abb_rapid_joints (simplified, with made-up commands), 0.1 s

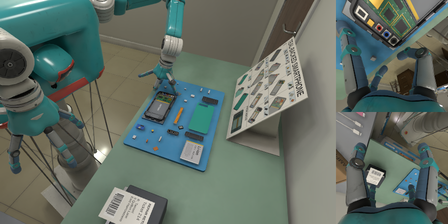R joints 88 54 -62 121 103 -97 -3, 356 -150 223, 0 0 -100, 0 100 0, 126, tips 0 -73 123, 72 0 123, 0 72 123, -72 0 123. L joints 60 91 -85 132 -89 68 -22, 255 359 31, -23 -7 -97, 28 -96 0, 32, tips 0 23 111, 93 0 111, 0 -23 111, -94 0 111. Torso joints 465. Camera 692 -221 592, -38 60 -70, 81 59 6
T_ROB_R: MoveAbsJ [87.7,53.6,-61.7,121.0,102.9,-96.7,-2.9], v10, fine, tool0;
T_ROB_R: g_MoveTo 126.1;
T_ROB_R: Set_thumb [0.0,-72.6,123.2];
T_ROB_R: Set_index [72.4,0.0,123.3];
T_ROB_R: Set_middle [0.0,72.4,123.3];
T_ROB_R: Set_ring [-72.4,0.0,123.3];
T_ROB_L: MoveAbsJ [60.5,90.8,-84.6,132.2,-89.0,68.0,-22.2], v10, fine, tool0;
T_ROB_L: g_MoveTo 32.2;
T_ROB_L: Set_thumb [0.0,22.8,111.5];
T_ROB_L: Set_index [93.5,0.0,111.0];
T_ROB_L: Set_middle [0.0,-22.9,111.5];
T_ROB_L: Set_ring [-93.9,0.0,110.6];
Set_torso [464.8];

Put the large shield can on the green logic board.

T_ROB_L: MoveAbsJ [59.9,92.3,-84.5,130.8,-88.1,67.8,-25.2], v80, fine, tool0;
T_ROB_L: g_MoveTo 31.9;
T_ROB_L: Set_thumb [0.0,22.1,111.4];
T_ROB_L: Set_index [98.4,0.0,106.0];
T_ROB_L: Set_middle [0.0,-22.6,111.3];
T_ROB_L: Set_ring [-97.0,0.0,107.7];
